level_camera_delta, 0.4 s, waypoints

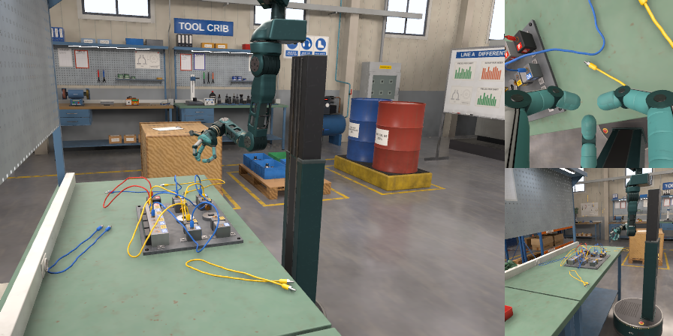R -246 416 1803, -33 84 -43, 52 54 66, 24, tips 0 -20 136, 18 10 136, -18 10 136. Base. Camera 1414, 1 24 97, 100 -2 0

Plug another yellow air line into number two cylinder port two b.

R501499501500500501501t500500500i500500500m501499500 B517500526
